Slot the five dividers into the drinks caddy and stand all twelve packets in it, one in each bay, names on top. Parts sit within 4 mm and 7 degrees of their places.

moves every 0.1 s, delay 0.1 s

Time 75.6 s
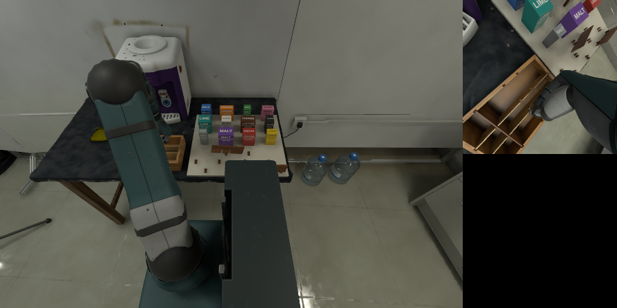C552 R417664394442581490581558502000t515532625i519542614m505542613e450554327 E410552

R500500500
Rt500495500
Rt502491501
Rt502491501
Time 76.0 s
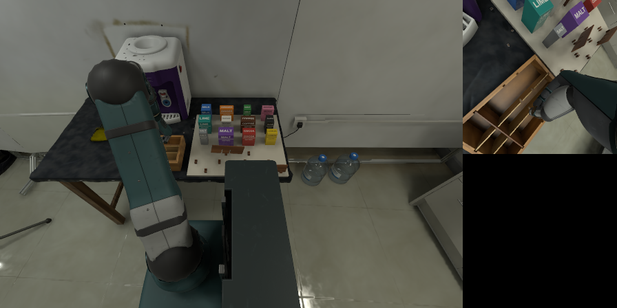C552 R417664394442581490581558501000t515528625i520541614m505542613e451554327 E410552

Rt501491500
Rt499492500
Rt499492500
Rt499491499
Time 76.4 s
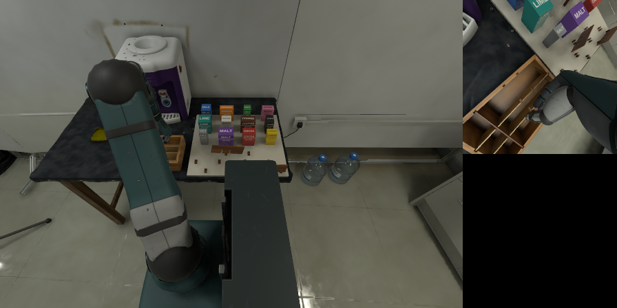C552 R417664394442581490581558501008t516519626i520541614m505542613e451554327 E410552

Rt499492499
hold
Rt500498500
hold
hold
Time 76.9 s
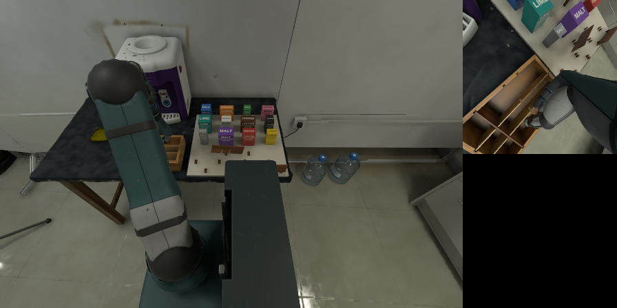C552 R417664394442581490581558501017t515510625i520541614m505542613e451554327 E410552

R504486499500502500500
R510475499499505500500
R525479497498513499500
R539491497497521498500
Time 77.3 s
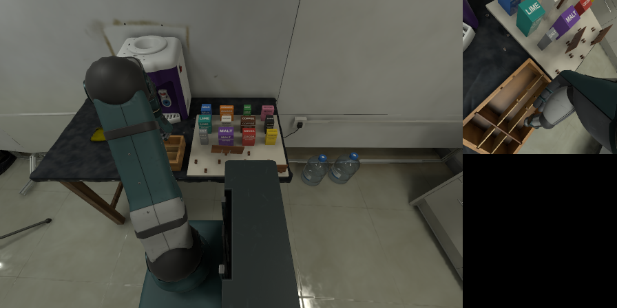C552 R423657394442581495582558493016t515511625i520541614m505542613e454550324 E410552

R546498497496526497500
R547500496495526497500
R546500495495526497500
R545500496495525497500
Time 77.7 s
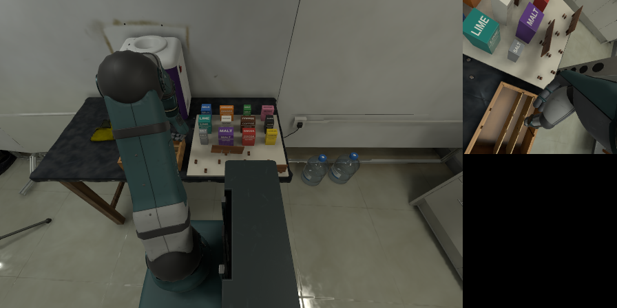C552 R440657393446584509577553464016t515511625i520541614m505542613e460548323 E410552

R545500496495526496500
R544500496495526496500
R544500496495525496500
R544500497496525496500
